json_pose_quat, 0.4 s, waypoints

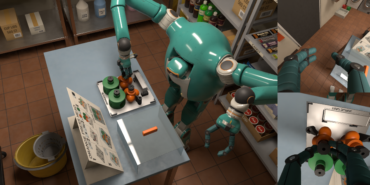R 358 -206 123, -1 -1 -100, 4 100 -1, 27, tips 0 -24 145, 12 20 145, -12 22 146. L 424 503 380, 65 20 -74, 31 -95 1, 39, tips 0 29 146, 12 -27 147, -12 -27 147. Base. Camera 984 696 1376, -39 -47 -79, -80 60 3
{"right": {"position": [0.358, -0.206, 0.123], "rotation": [0.003, -0.022, -1.000, 0.003], "gripper": 0.027, "thumb": [0.000, -0.024, 0.145], "index": [0.012, 0.020, 0.145], "middle": [-0.012, 0.022, 0.146]}, "left": {"position": [0.424, 0.503, 0.380], "rotation": [0.052, -0.920, -0.149, -0.360], "gripper": 0.039, "thumb": [0.000, 0.029, 0.146], "index": [0.012, -0.027, 0.147], "middle": [-0.012, -0.027, 0.147]}, "base": [0.000, 0.000, 0.000]}

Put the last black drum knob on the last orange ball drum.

{"right": {"position": [0.359, -0.206, 0.121], "rotation": [0.002, 0.129, -0.992, 0.003], "gripper": 0.037, "thumb": [0.000, -0.028, 0.145], "index": [0.012, 0.025, 0.145], "middle": [-0.012, 0.027, 0.146]}, "left": {"position": [0.425, 0.502, 0.379], "rotation": [0.051, -0.921, -0.145, -0.359], "gripper": 0.040, "index": [0.012, -0.028, 0.147], "middle": [-0.012, -0.028, 0.147]}}
